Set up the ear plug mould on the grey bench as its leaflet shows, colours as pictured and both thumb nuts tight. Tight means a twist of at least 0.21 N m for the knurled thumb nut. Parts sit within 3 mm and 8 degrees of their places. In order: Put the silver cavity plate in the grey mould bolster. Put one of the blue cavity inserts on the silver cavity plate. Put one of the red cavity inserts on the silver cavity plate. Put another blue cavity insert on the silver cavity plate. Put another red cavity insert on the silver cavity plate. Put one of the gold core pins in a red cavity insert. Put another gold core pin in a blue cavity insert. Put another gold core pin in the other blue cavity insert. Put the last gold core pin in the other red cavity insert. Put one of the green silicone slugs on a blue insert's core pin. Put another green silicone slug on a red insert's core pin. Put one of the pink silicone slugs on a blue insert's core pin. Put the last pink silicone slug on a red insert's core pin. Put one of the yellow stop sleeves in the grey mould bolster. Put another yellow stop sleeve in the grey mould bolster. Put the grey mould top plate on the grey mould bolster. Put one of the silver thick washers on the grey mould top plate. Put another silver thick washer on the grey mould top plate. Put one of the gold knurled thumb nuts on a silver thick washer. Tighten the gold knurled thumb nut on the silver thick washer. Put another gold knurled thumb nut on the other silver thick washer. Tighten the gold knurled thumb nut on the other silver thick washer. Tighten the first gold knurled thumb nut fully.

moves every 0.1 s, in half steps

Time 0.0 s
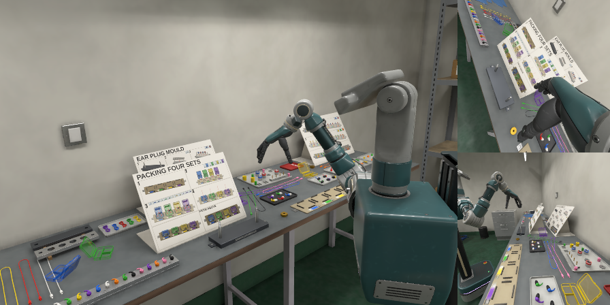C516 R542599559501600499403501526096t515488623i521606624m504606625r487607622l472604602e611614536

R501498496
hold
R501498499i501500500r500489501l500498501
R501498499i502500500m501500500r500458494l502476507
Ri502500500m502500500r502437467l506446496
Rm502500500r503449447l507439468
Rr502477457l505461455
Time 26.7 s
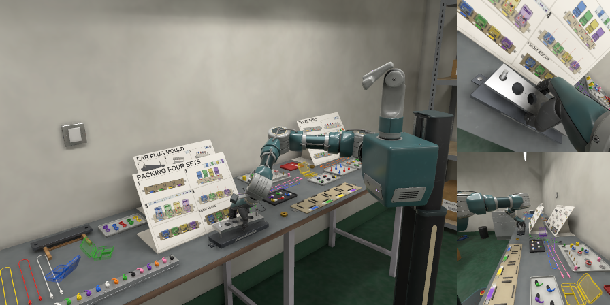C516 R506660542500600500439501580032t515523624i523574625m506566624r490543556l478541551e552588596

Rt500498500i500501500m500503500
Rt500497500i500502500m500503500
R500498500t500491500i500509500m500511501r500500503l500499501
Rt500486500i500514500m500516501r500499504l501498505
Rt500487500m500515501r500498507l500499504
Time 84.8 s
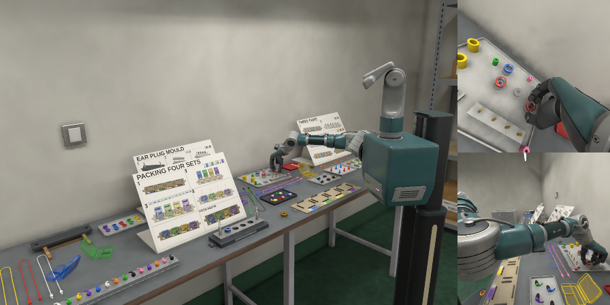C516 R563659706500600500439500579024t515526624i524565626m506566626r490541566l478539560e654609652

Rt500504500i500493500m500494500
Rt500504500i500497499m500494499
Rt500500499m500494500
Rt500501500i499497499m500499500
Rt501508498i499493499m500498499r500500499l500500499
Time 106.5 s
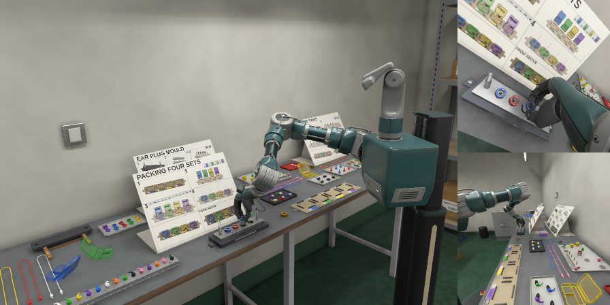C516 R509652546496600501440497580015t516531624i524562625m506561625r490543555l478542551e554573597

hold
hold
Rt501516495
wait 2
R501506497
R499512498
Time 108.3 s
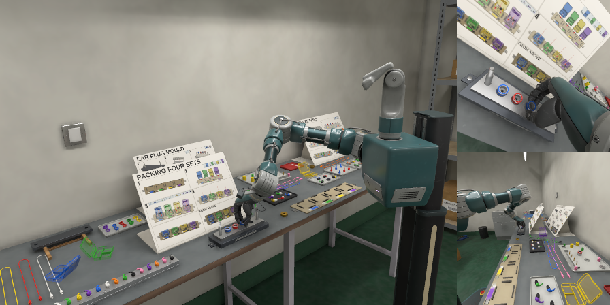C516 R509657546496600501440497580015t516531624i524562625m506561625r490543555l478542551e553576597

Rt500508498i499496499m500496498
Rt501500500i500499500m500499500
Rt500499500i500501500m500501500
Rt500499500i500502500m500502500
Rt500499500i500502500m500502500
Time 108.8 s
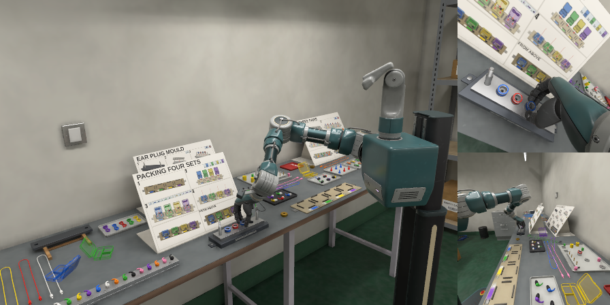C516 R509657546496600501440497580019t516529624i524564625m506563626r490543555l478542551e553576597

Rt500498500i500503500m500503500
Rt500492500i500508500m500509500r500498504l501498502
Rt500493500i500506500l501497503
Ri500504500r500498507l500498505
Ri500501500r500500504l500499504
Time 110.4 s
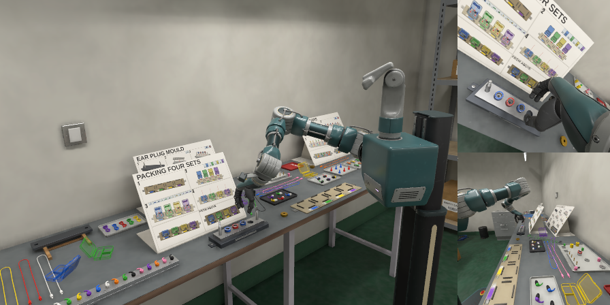C516 R512639542495600501439496579036t515521624i523573625m506572626r490540566l478539560e556567597

R558462500500496500500
R557490548501496497500
R542500589501496497500e542496589
R527502612499496498500e556500604
R522500616500496500500e567506608
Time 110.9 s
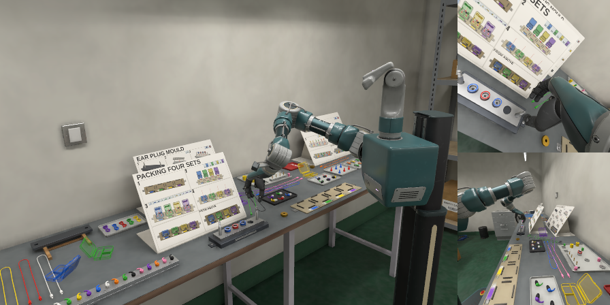C516 R522636560496600500436497577036t515521624i523573625m506572626r490540566l478539560e564564613

R519500615500496500500e575514606
R519500615e584520601
R519500615501498497500e590526596
R522498616501496497500e597536588
R522498616e606538583
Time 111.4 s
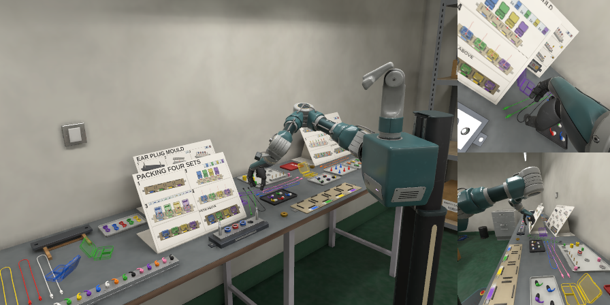C516 R527636590497600500433498575036t515521624i523573625m506572626r490540566l478539560e586569638

R522500616500496500500
R520500613
R519500615502496499500
R520500617
R520498617502498499500
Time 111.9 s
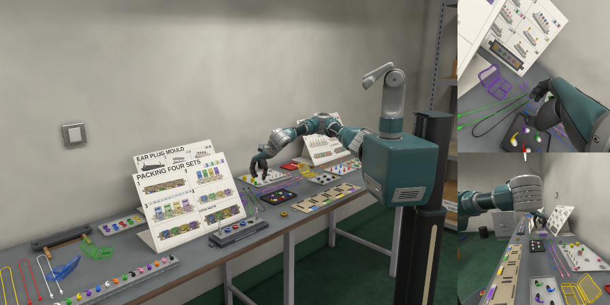C516 R531636621498600500431499573036t515521624i523573625m506572626r490540566l478539560e613583653

R520498617500498500500
R519498615500496500500
R521500615
R521500615502496499500
R520500617
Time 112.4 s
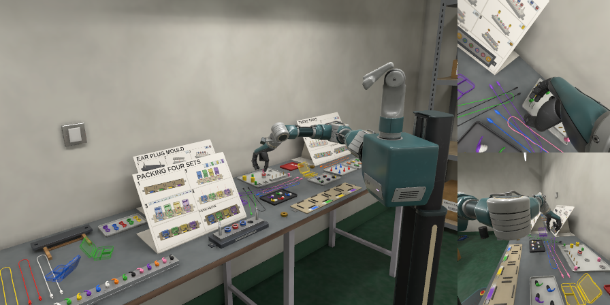C516 R536636651499600500429499571036t515521624i523573625m506572626r490540566l478539560e633596656

R520498617502496499500
R520498617e531524496
R521498615500496500500e522522496
R521502615e516516496
R520510613500496500500e508506498
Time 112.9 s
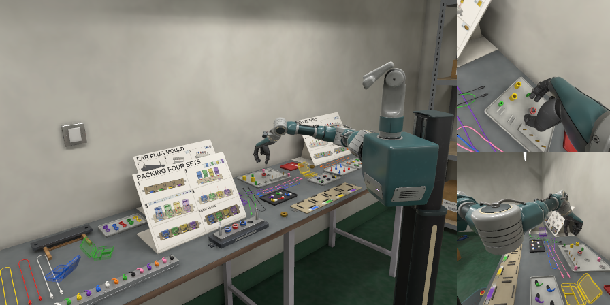C516 R540637681500600499427500569036t515521624i523573625m506572626r490540566l478539560e641602655

R517534597e500504500
R511564568
R506580535503500501500
R504570512
R502546499
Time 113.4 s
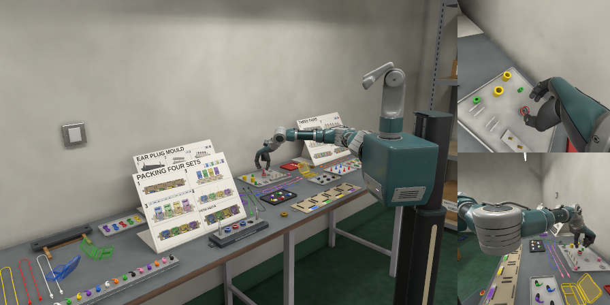C516 R542652694500600500426500568036t515521624i523573625m506572626r490540566l478539560e641602655

R501520497
R501504497
hold
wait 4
R506514499
R511528499499500498500
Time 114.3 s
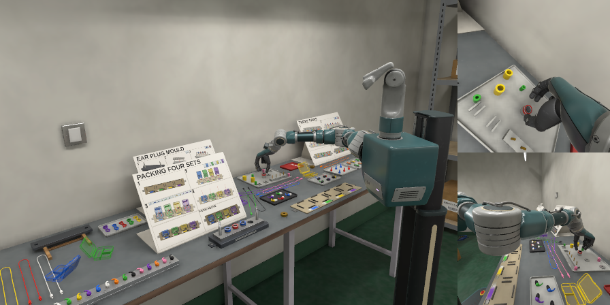C516 R543656694500600500426500568036t515521624i523573625m506572626r490540566l478539560e641602655

R511530499
R504520498
R501510497
R501504497
hold
hold
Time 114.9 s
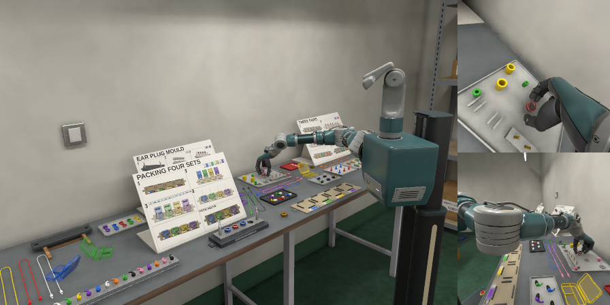C516 R543660694500600500426500568036t515521624i523573625m506572626r490540566l478539560e642602655

hold
Rt500505500i500496500m500495500
hold
Ri500496500m500495500
Rt499504500i500496500m500494500
Rt499504500i500496500m500495500
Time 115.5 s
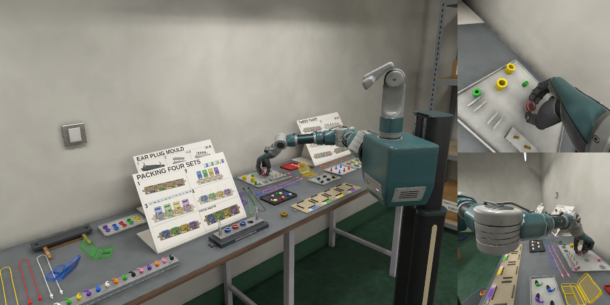C516 R543660694500600500426500568023t515527624i523567625m506565626r490540566l478539560e642602655

Rt500504500i500496500m500494500
Rt500504500i500496500m500494500
Rt500499500i500496500m500499499
Ri500495500
Rt500505499i500499500m500496499
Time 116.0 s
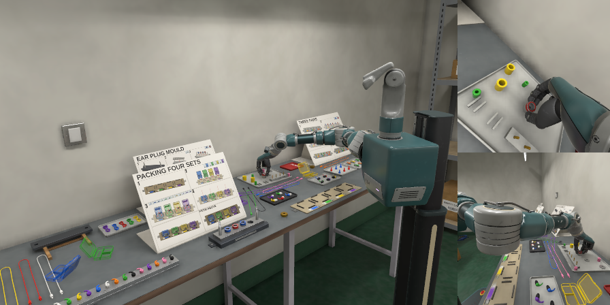C516 R543660694500600500426500568019t515527625i524562626m506562625r490540566l478539560e642602655

Rt501513497i500497499m500493498r500500498l501501498
Ri500498499r500500497
R503490496t501513496i499496498m500494497l501501497
R501476497i499495498m500493497r500500497
R501454497r500500497l500500498
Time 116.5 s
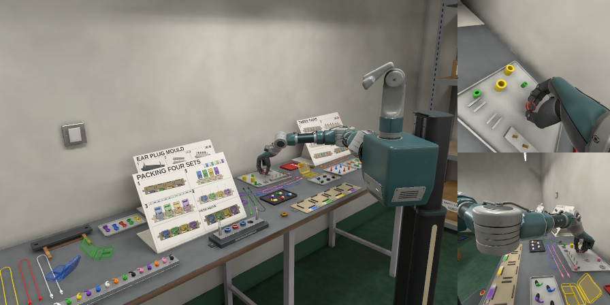C516 R543657694500600500426500568016t516530624i524563625m506561625r491540562l479540556e642602655

R501436497t500512497l500500498e497508499
R503416492t501513497m500492497r500500497l500500498
R501398484t501515496i499494498m499491496l500501498
R497402459502498499500t501517495i499493498m499490496r499501497l500501498
R491430424502496499500l500501498
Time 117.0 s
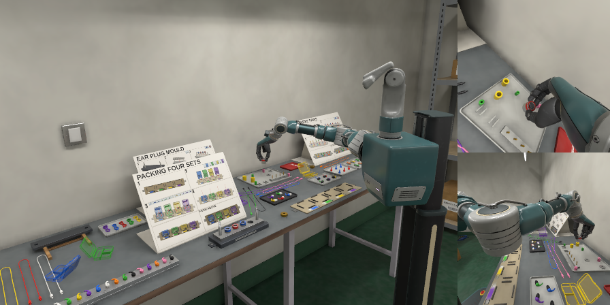C516 R543636689500600500426500567015t516531624i524563625m506560625r490541558l479541553e642602655

R488462394500494500500l500501498e500502500
R488484381500494500500r500501499e496502500
R487494379500494500500e494500501
R486500377499494498500
R486500377i498492498r500501499l500500499
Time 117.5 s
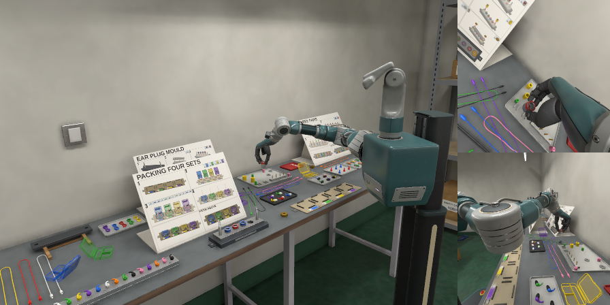C516 R539633659500600501423500563015t516531624i524563625m506560625r490542557l478542551e640601655

R488500377499496498500
R488498377498494501500
R489498378498494501500
R487498379500494500500
R486498377500494500500
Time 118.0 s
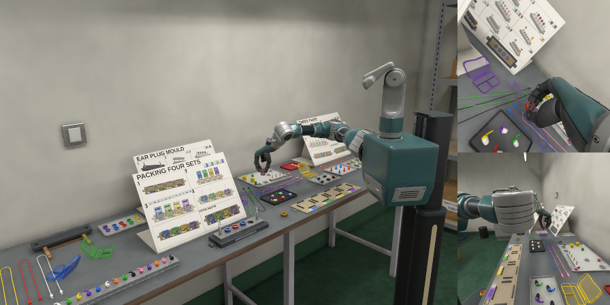C516 R536633628500600501420500560015t516531624i523563625m506560625r490542556l478542551e629593656

R486498377500494500500
R487496379500494500500t499517495e417450485
R487496379499494498500e409442478
R487496379e401440467
R489498378500494500500e397444455
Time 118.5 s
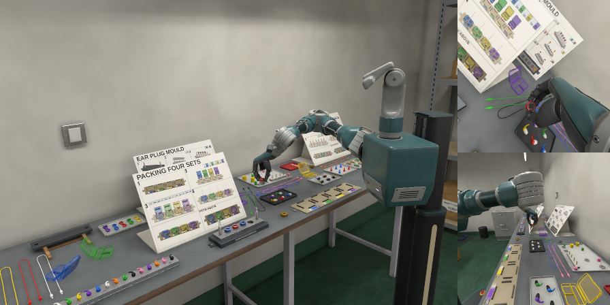C516 R532633598501600500418500557015t515531624i523562625m506560625r490542556l478542551e606579651

R489498378500494500500e397448446
R488498377498494501500e399452436
R486498377498494501500e401460426
R487498379500494500500e404466418
R487496379500494500500e411468410
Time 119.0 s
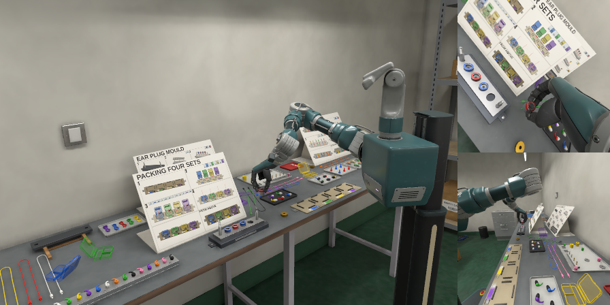C516 R529633567501600501415500552015t515531624i523562625m506560625r490542556l478542551e580567633

R487498379
R482498379498494501500
R468504413499492503500
R449512474499492507500
R447538520497494508500e500526513
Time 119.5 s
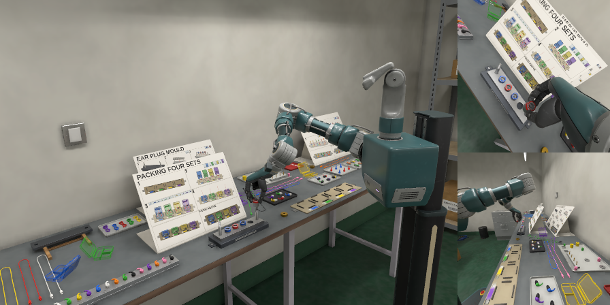C516 R520635548498600500412498547015t515531624i523562625m506560625r490542556l478542551e564565614

R465572529e497538517
R486588516499498503500e488546504
R496576504e487542502
R500550500e492526497
Re497510499
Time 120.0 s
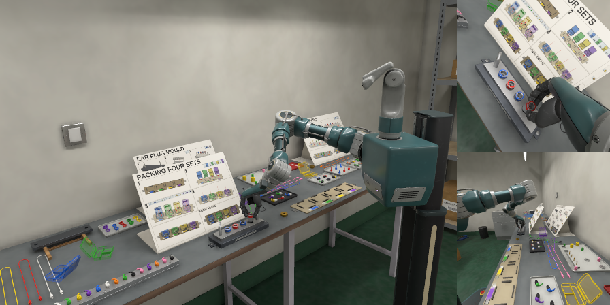C516 R517652551497600499411497546015t515531624i523562625m506560625r490542556l478542551e562574615

R504504500
hold
hold
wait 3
R498504501
R497510504
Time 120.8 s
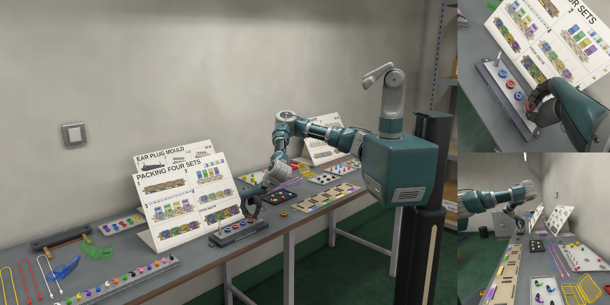C516 R517653551496600499411497546015t515531624i523562625m506560625r490542556l478542551e562574615

R497512504
R500508500
hold
R503502496
hold
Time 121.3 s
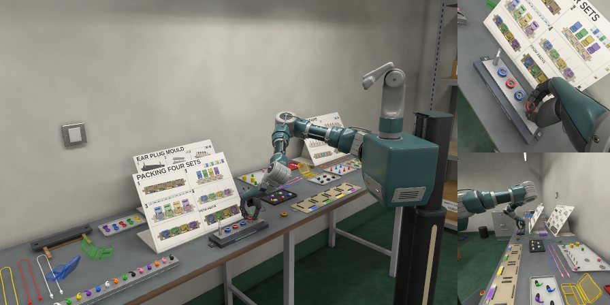C516 R516655552496600499411497546015t515530624i523562625m506560625r490542556l478542551e562575615

hold
R502498499t501516495m500490495
R502502499
R502510499
R502512499
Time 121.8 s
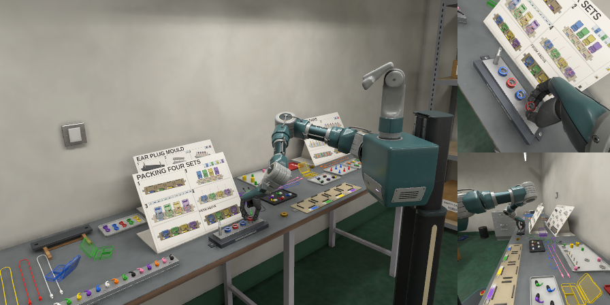C516 R516656552496600499411497546015t515530624i523562625m506560625r490542556l478542551e562576615

hold
hold
hold
Rt500509498i499496499m500495498
Rt499500500i500499500m500499500
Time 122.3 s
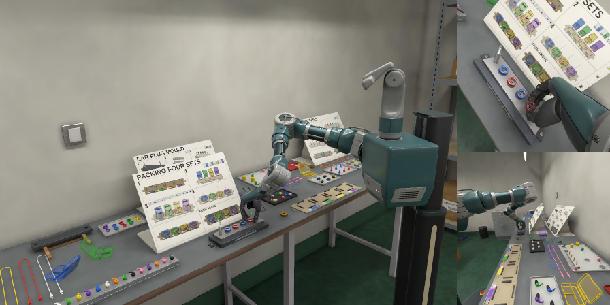C516 R516657552496600499411497546016t515530625i523562625m506560625r490543556l478542551e561577615

Rt500499500i500501500m500501500
Rt500499500i500502500m500502500
Rt500499500i500503500
Rt500498500i500503500m500502500
Rt500493500i500508500m500510500r500500503l500499503
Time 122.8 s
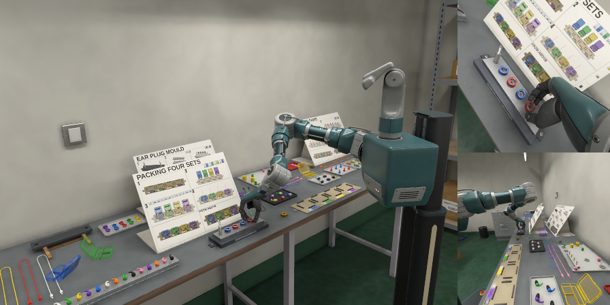C516 R516657552496600499411497546023t515527625i523566626m506563625r490542556l478542551e561577615

Rr500499504
Rr500498507l501498506
Rr500498506l501499504
Rr500500506l500500503
Rr500500505l500500502
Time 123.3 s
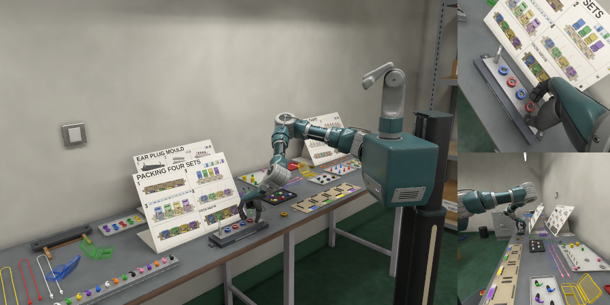C516 R516657552497600499411497546036t515521625i523572626m506572626r490541565l478540557e561577615

Rr500500504
Rr500499501
R501492497l501500501
R501480497
R504466498
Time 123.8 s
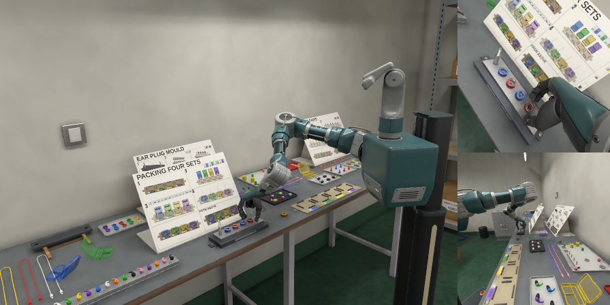C516 R516654552496600499411497546036t515521625i523572626m506572626r490540567l479540559e562576615

R504456498l500499501
R504446498e512470505
R504432498e515464508
R504432498e515466508
R504442498e513474507
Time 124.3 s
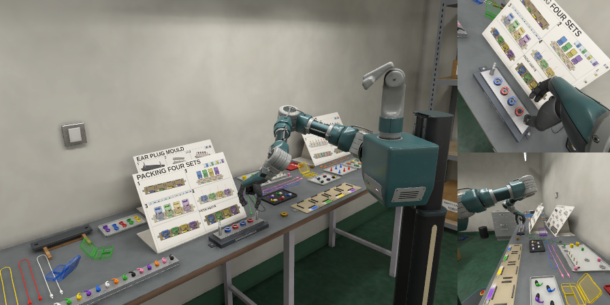C516 R517640552496600499411497546036t515521625i523572626m506572626r490540566l479539560e565569617

R501462497
hold
hold
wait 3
Rt500497500i499505501m500496498
Rt500487501i497516502m499483487
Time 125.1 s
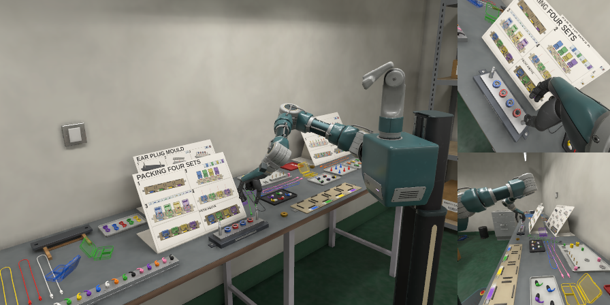C516 R517636552496600499411497546037t515520625i523574626m506571625r490540566l479539560e566566617

Rt500476500i496525500m499473469
Rt500472498i493523498m500477460
Rt501479497i495517496m501489468
Rm501498480
Ri499504499m501500491
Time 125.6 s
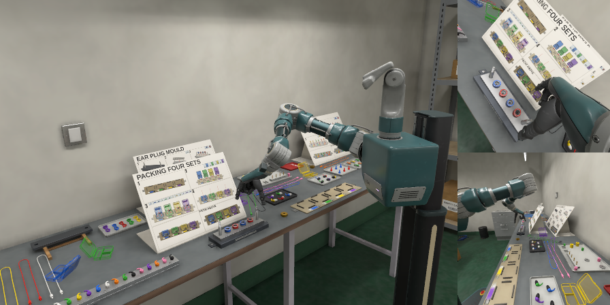C516 R517636552496600499411497546069t515489623i516604624m506543579r490540566l479539560e566566617

Rm500500495
hold
hold
R512500523500502500500t500510502i500490502
R522500549500504500500t499516502i499484501
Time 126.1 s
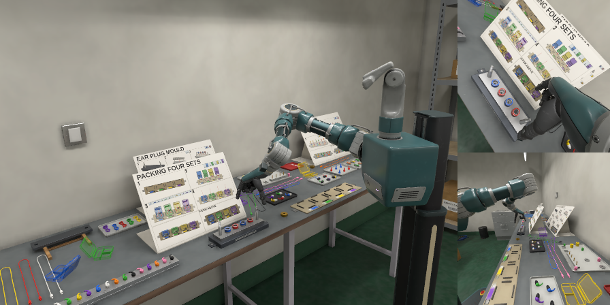C516 R518636554496600499412497547063t515493624i516600625m506543574r490540566l479539560e567567618

R535502579500508500500t499515499i499485497
R542502593501510502500t500511494i500489491e568512578
R544504603500510500500t500510488i501489484e582518584
R545504605500510500500t501510484i501489486e594524585
R546504607500510500500t501510488i501490492
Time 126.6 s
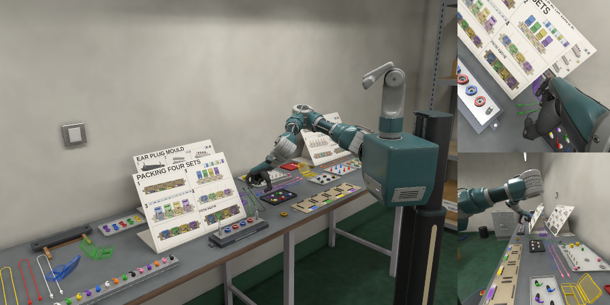C516 R528637580496600499416497554031t516514611i516577609m506543574r490540566l479539560e584571638

R546506607500510500500t501512493i501490498
R546504607502512499500t501510498i501489500
R545504605502512499500t502511499i501495500
R545504605500510500500t501507500i501494500
R546506607500510500500t501505500
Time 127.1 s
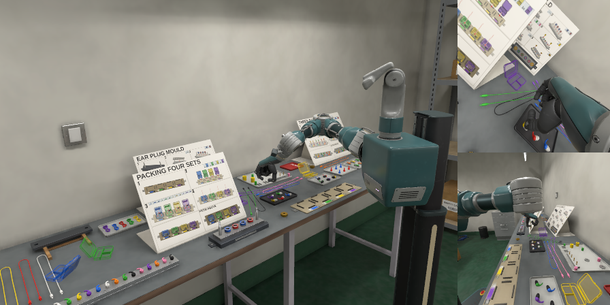C516 R538638607496600499421497562010t518529607i518565608m506543574r490540566l479539560e613585654

R546504607500510500500t500501500i500499499
R545504605502512499500t499498499i500496498m500500499r500500499l500501499
R544504607502512499500t500498500i500499500m500500501l500501500e610568497
R544504607500510500500t500501500i500499500m500500501e605570486
R544504607500510500500t500504499i500497499m500500499r500500499l501500500e593562481
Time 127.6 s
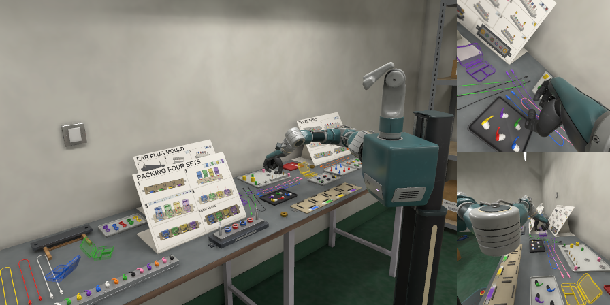C516 R549639635496600499427497569009t517529607i518563608m506543574r490540566l479540559e642602655

R546504607500510500500t500502500i500499500m500501500r500500501e584552476
R545506605502512499500t500502499i500498499r500501500e573542477
R544504606501512502500t500501501i500501501r500500501e562532476
R536504609502512499500m500500501e540522482
R524504611501510497500e520514490
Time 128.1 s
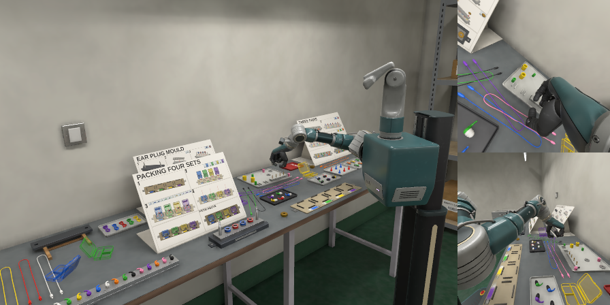C516 R560641664496600500434498575006t517532607i518563608m506544574r490540566l479539559e659612650

R495506607500510496500
R473514598500510496500
R466544571501508497500
R475572539501506497500e478488509
R487578513e488500504
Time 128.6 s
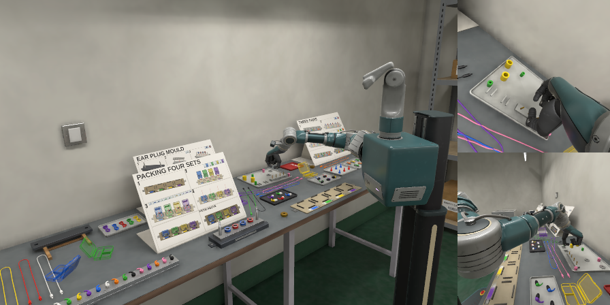C516 R554651683500600499439501580006t517532607i518563608m506543574r490540566l479539559e653608652

R494560501
R500534496
hold
hold
hold
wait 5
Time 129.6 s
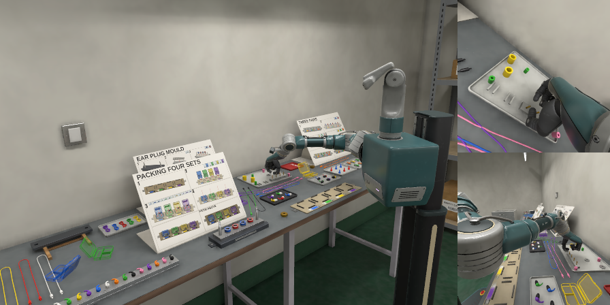C516 R554658683500600500440500580006t517532607i518563608m506543574r490540566l479539559e653608652

R499512498
R501524497502500499500
R501520497
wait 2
R502498499
hold
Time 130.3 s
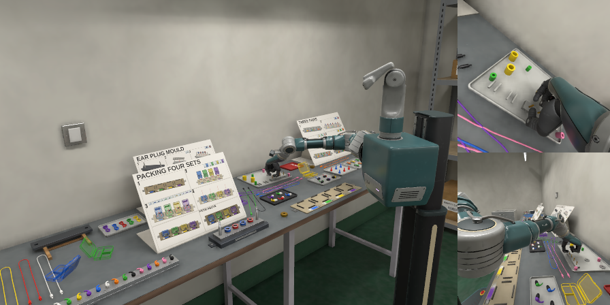C516 R554661683500600500440500580006t517532607i518563608m506543574r490540566l479539559e652608652

R502500499t500505500i500495500
hold
Rt500504499i500494499
Ri501494499
R502498499i501495500
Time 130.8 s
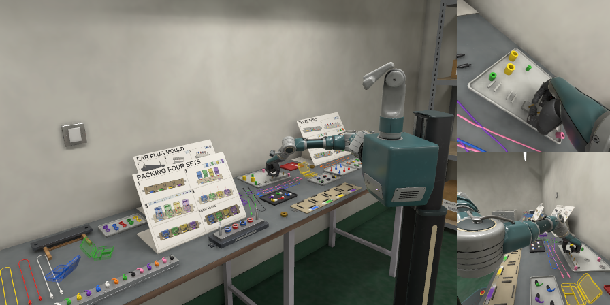C516 R554661683500600500440500580000t517537606i519556608m506543574r490540566l479539559e652608652

Rt500501500i500495500
Rt500502500i500496500
Rt500503500
Rt500500499i500499499
Rt501502498i501497497m500500499r500501498l500500499
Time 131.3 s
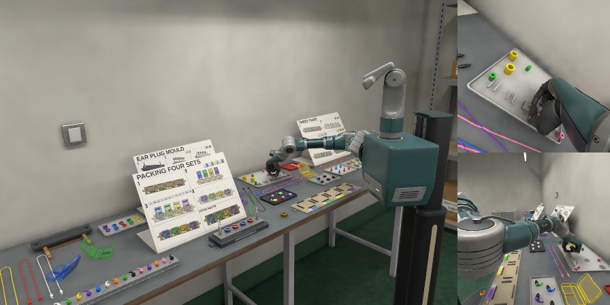C516 R554661683500600500440500580000t517537606i519553608m506543574r490540566l479539559e652608652

Ri501496497m500500497r500500497l500500498
Rt501503499l500500497
R501494497m500500497r500500497
R501486497t500504499i500496499m500500497r500500497l500500498
R501478497t500505498m500500497l500500498
